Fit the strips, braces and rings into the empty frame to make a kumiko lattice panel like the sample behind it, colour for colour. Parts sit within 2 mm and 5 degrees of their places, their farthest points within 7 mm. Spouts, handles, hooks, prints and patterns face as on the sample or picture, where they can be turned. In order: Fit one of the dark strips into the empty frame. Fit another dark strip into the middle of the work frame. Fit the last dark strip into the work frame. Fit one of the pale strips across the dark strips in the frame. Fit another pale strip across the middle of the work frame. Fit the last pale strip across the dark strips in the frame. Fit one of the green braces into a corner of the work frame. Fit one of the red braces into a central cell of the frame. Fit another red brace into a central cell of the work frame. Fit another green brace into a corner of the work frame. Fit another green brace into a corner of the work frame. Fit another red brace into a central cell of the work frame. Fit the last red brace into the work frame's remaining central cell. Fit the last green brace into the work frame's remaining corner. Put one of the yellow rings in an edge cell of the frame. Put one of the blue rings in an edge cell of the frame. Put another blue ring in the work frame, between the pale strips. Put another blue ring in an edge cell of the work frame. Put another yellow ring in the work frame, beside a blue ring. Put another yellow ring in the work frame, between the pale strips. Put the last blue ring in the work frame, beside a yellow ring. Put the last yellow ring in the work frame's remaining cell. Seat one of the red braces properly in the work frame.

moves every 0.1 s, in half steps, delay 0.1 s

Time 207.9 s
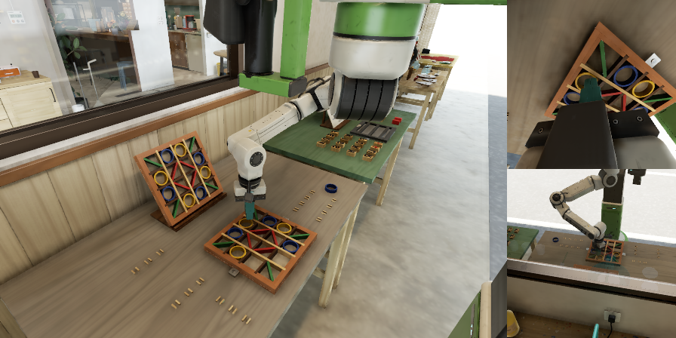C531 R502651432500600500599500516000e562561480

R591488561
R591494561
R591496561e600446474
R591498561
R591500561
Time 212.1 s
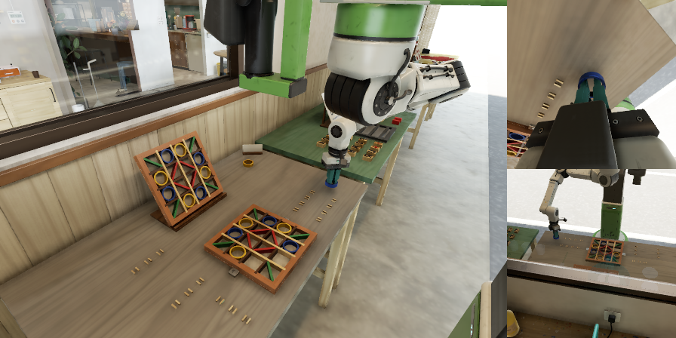C531 R582653484500600500599500516011e631543444

R437476424e500486503
R431486415e496502507
R431494415e489514514
R431498415e486526517
R431498415e479536522
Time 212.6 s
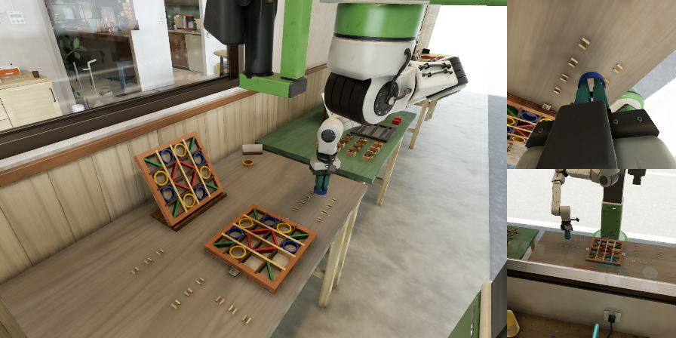C531 R565648464500600500599500516011e630541446

R431500415e475548523
R431500415e470556526
R431500415e462564528
R431500415e453572529
R430500417e444580530
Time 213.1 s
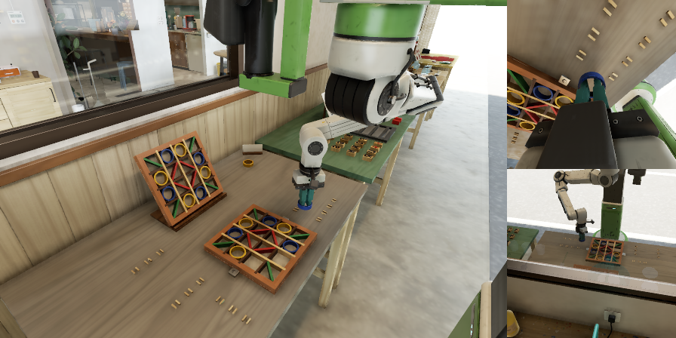C531 R545648439500600500599500516011e620558453

R431500415e431588526
R431498415e423594520
R431498415e413598513
R431500415e401600505
R431500415
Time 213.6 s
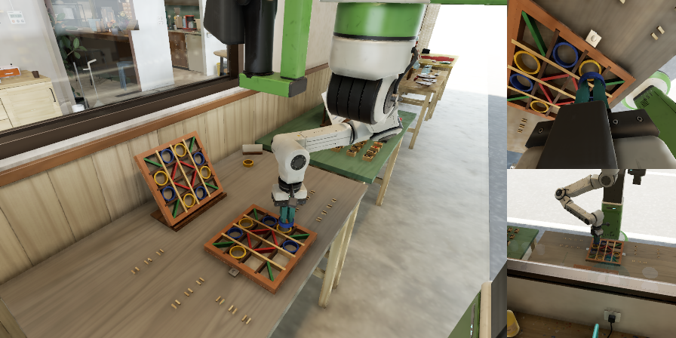C531 R527648417500600500599500516011e598583458

R431502415e369574510
R433504417e349550519
R433510420e341534517
R439514422e347522507
R453518439e380510499
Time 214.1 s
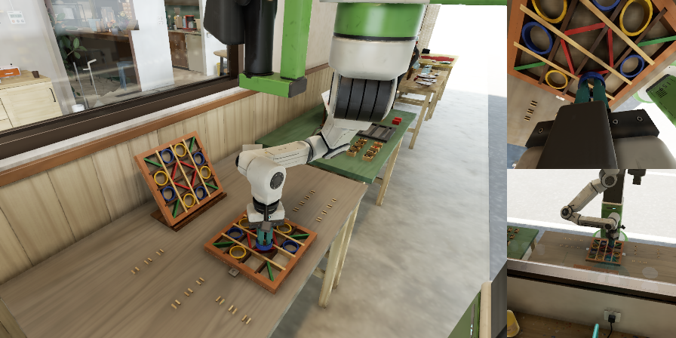C531 R509650395501600500599499516011e559597460

R468520458e421504496
R483520481e462500497
R494516494
hold
hold
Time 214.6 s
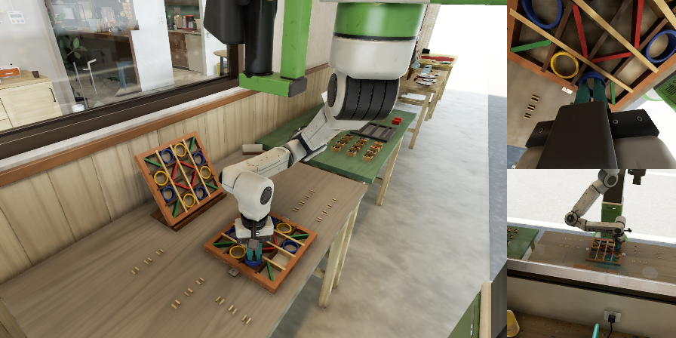C531 R505655389501600500599499516011e549597460

hold
R500500500
R499502499
R499504499
R500508500
R500510500
R500510500
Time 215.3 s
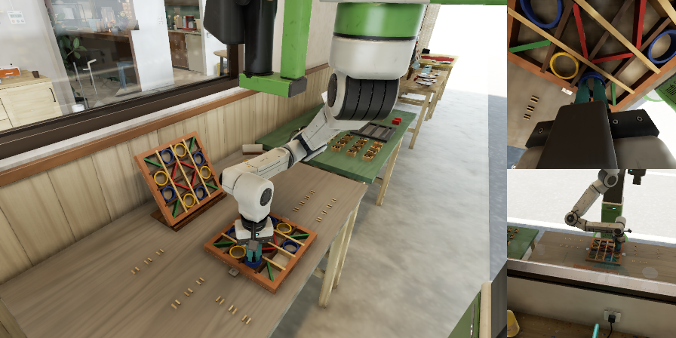C531 R504656389500600500599500516011e549598460

R500510500
R500512500
R500514500
R500514500
R500514500
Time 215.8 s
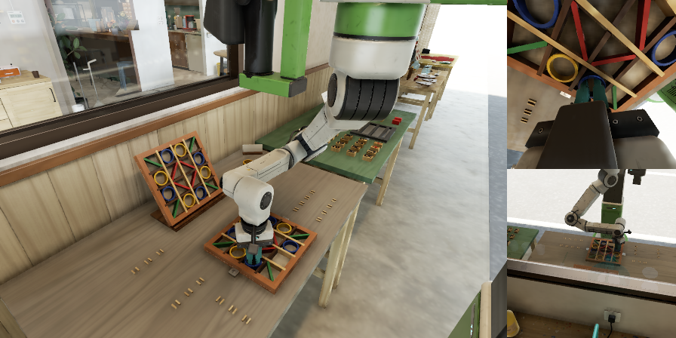C531 R504659389500600500599500516011e549598460

R500512500
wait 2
R500504500500500500497
R500500500
R500500500500500500496
hold
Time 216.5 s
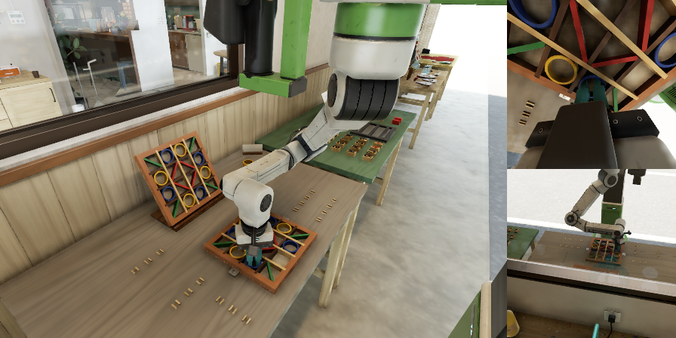C531 R504660389500600500599500516009e549598460

hold
R500496500
R500476500e503502500
R500456503500500500495e502498504
R501456523500502500500e510484515
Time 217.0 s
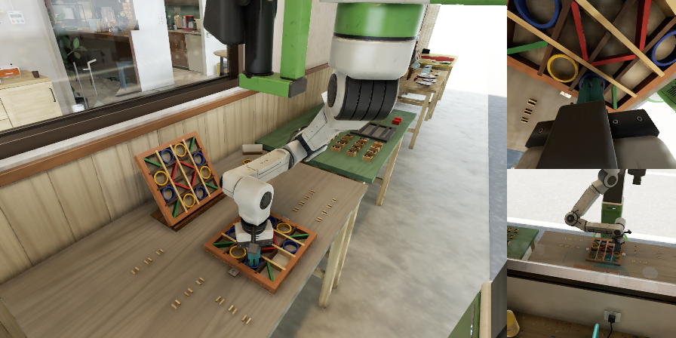C531 R504655390500600500599500516000e549598460

R498464548500504500500e525466529
R496474576500504500500e545450540
R497480596500504500500e559438545
R496488606500506500500e566436541
R494492608500506500500e564440531
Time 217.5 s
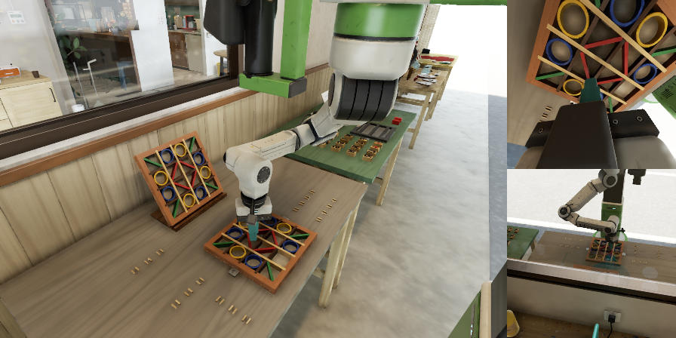C531 R503649410500600500599500512000e561584470

R496498606500506500500e560444524
R497500608501506501500e556450517
R497500608501506501500e548454513
R496500606500504500500e541462509
R494500608500504500500e533468506
